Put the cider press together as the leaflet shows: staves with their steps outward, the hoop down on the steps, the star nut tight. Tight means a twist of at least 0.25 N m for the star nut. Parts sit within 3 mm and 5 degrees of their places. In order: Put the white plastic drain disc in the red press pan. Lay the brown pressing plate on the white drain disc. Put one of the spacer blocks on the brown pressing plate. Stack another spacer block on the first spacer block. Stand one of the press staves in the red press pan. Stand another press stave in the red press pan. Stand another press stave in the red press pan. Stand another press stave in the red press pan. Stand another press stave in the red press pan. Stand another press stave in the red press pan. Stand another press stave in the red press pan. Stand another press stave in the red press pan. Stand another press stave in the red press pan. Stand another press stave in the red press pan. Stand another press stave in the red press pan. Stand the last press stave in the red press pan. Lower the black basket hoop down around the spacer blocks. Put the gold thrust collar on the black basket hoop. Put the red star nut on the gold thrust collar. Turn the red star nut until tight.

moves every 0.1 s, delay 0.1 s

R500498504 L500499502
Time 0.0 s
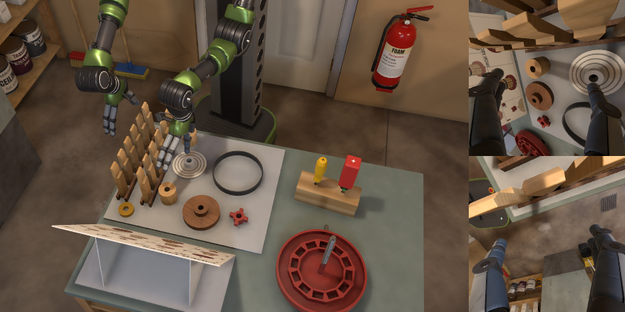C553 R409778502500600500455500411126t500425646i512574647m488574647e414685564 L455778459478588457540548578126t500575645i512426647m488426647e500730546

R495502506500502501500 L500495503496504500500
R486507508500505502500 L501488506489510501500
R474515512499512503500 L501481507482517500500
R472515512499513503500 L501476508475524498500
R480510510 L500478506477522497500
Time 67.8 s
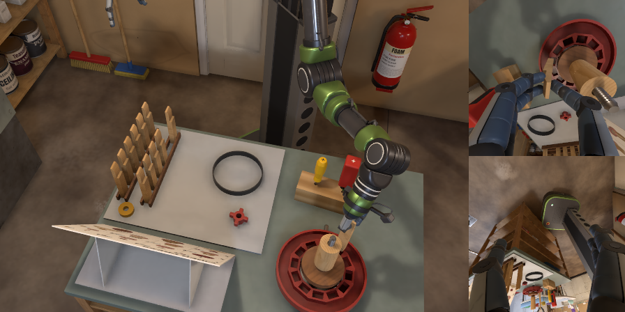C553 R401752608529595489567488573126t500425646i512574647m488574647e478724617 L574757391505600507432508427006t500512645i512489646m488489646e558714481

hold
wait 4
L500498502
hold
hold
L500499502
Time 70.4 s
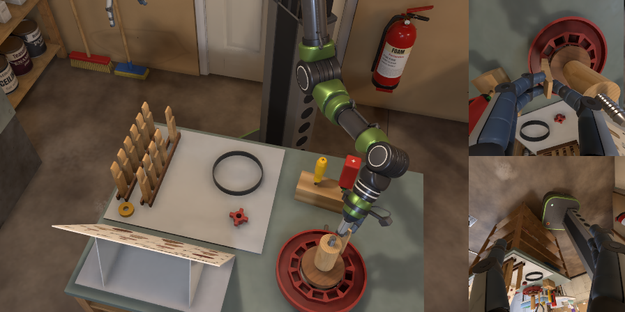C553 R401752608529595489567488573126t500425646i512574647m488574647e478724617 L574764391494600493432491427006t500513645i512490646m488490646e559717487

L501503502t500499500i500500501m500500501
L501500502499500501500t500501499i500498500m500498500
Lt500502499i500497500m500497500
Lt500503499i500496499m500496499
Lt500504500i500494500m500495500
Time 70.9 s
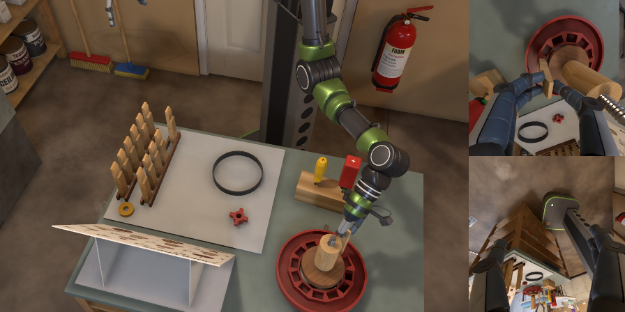C553 R401752608529595489567488573126t500425646i512574647m488574647e478724617 L574765391492599492432489428013t500516645i512487646m488486646e559717488

Lm500495500
Lt500502501
L500498501m500498501
L500489501i500499500
L499479502
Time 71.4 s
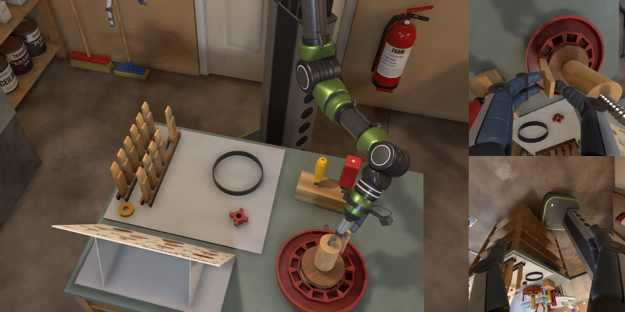C553 R401752608529595489567488573126t500425646i512574647m488574647e478724617 L574764391492599492432489428020t500519645i512482646m488482647e559717488

L495474505500501500500
L487476510500502500500t500503500i500497500m500497500
L471479519501504500500
L456482528501507499500
L443484536502510499500
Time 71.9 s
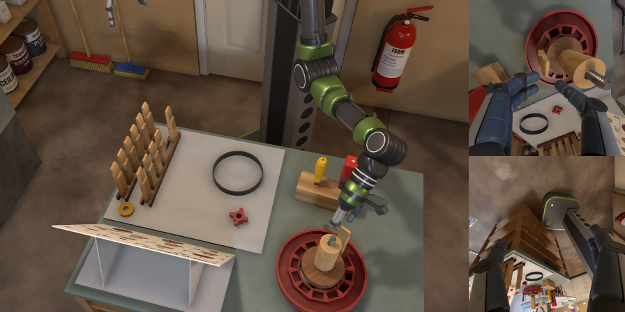C553 R401752608529595489567488573126t500425646i512574647m488574647e478724617 L563754397493599493428490431026t500522646i512479646m488479647e556719492

L435487542502512498500
L431490544502513499500
L429492545502515498500
L429494546503516498500
L429496546503517498500
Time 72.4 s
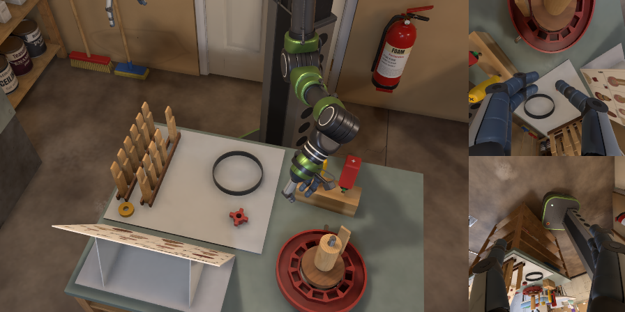C553 R401752608529595489567488573126t500425646i512574647m488574647e478724617 L537750414495600496416494446026t500522646i512479646m488479647e547723507

L430497546503518498500
L431498545502519498500
L432498545502519498500
L432500545502519498500
L433500544501519498500
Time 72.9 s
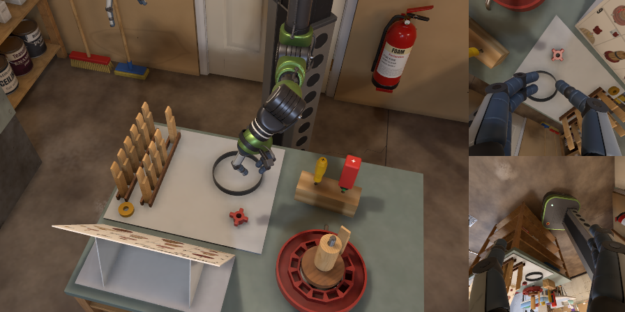C553 R401752608529595489567488573126t500425646i512574647m488574647e478724617 L507750433499600500405499470026t500522646i512479646m488479647e544724516

L433500544501519497500
L434501544501519498500
L434502544501518498500
L433503544501518498500
L432503544500517498500
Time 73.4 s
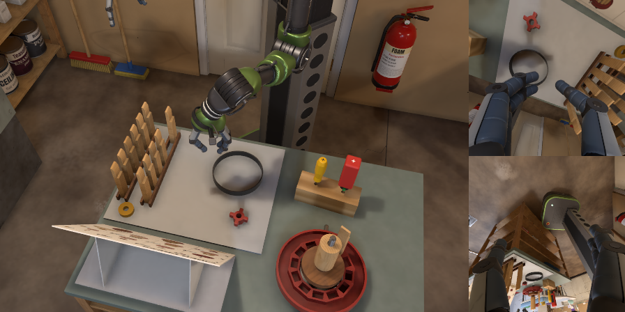C553 R401752608529595489567488573126t500425646i512574647m488574647e478724617 L476750453505600500400505499026t500522646i512479646m488479647e542724517

L432505544500516499500
L432507545500515499500
L434510544500513499500
L438513542500511500500
L450515534500509500500
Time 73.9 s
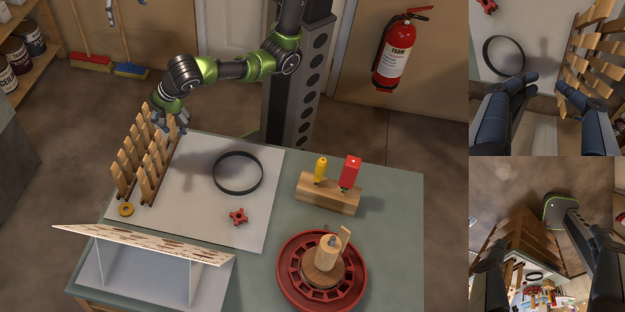C553 R401752608529595489567488573126t500425646i512574647m488574647e478724617 L448754471508600498402508519026t500522646i512479646m488479647e533723513

L463517526
L478518515500504501500
L490519507
L497514502
hold
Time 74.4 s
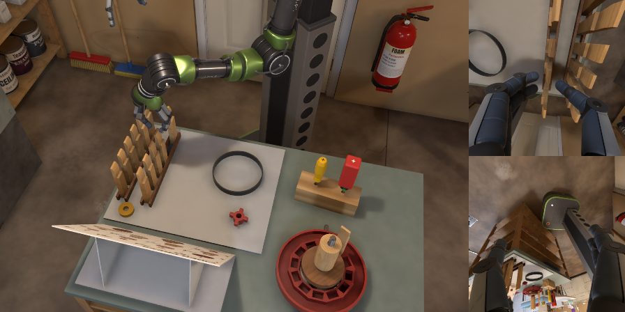C553 R401752608529595489567488573126t500425646i512574647m488574647e478724617 L441761477508600498403508523026t500522646i512479646m488479647e529722513

hold
hold
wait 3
L502500499
hold
hold
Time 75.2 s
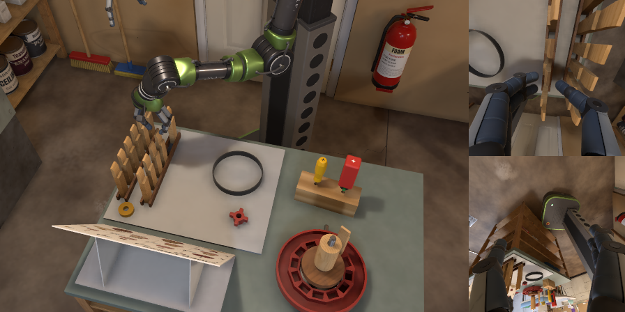C553 R401752608529595489567488573126t500425646i512574647m488574647e478724617 L441762476507600498403507523026t500522646i512479646m488479647e529722513

hold
L502506500501501499500
L502513500
L502517499
L501517500500501500500t500496500i500504500m500505500
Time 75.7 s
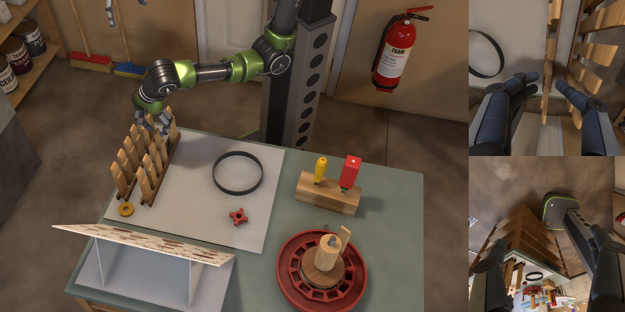C553 R401752608529595489567488573126t500425646i512574647m488574647e478724617 L441766476508600499403508524026t500522646i512479646m488479647e529722513

L501514500t500495500i500505500m500506500
L501510500t500495500
Lt500495500i500505500m500506500
L501502500t500495500i500505500m500506500
Lt500495500i500505500m500506500
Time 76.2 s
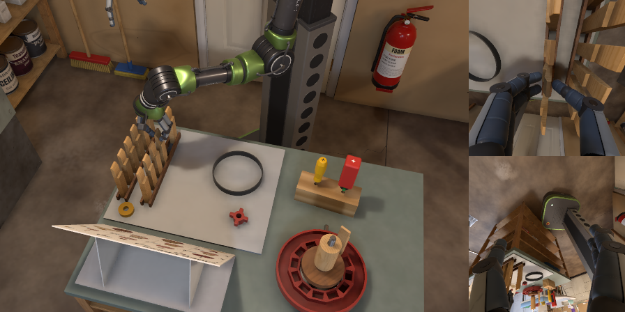C553 R401752608529595489567488573126t500425646i512574647m488574647e478724617 L441770476508600499403508525010t500514646i512486647m488487647e529722513

Lt500495500i500505500m500506500
Lt500499500i500505500m500502499
Lt500496498i500502499m500504498
Lt500492496i500505497m500507496
Lt500487494i500507496m500510496
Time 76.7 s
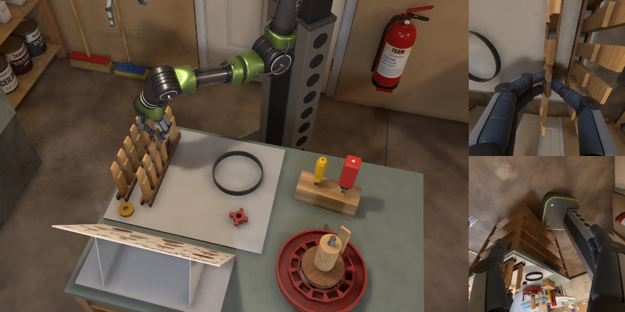C553 R401752608529595489567488573126t500425646i512574647m488574647e478724617 L441770476508600498403508525007t500513645i512488647m488489647e529722513

L501493500i500508496
L502482500
L503472499
L506469496500499500500i500508497
L514469490
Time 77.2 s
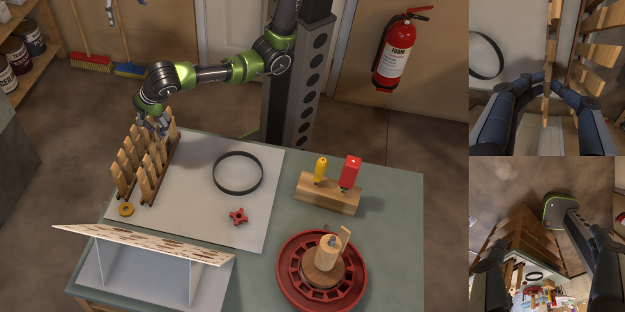C553 R401752608529595489567488573126t500425646i512574647m488574647e478724617 L441763476508600498403508525006t500512645i512488646m488489647e529722513

L525471480500498500500
L537472469499497500500
L548474458498496500500
L554477451498495500500
L556480446498494500500
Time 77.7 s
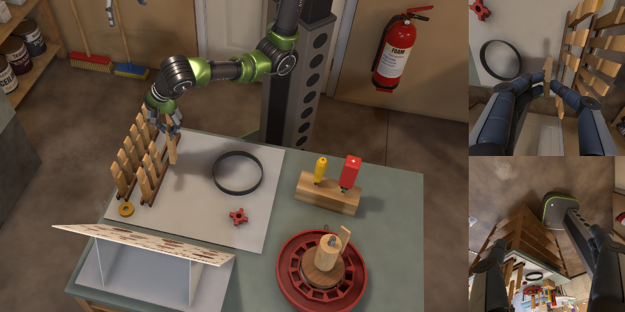C553 R401752608529595489567488573126t500425646i512574647m488574647e478724617 L459750460507600497402508519006t500512645i512488646m488489647e533723511

L555483443498493500500
L553486441497492501500
L550487438496492501500
L548489435496492501500
L547490433496491500500
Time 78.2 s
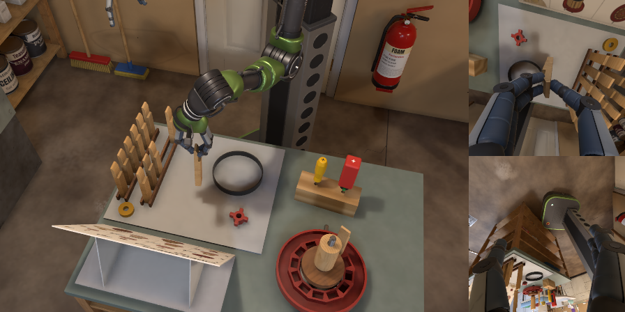C553 R401752608529595489567488573126t500425646i512574647m488574647e478724617 L480745434506600494400506508006t500512645i512488646m488489647e535722505

L547492432496491500500
L546493432496491499500
L546493432497491499500
L547493432497491499500
L548493433498491499500
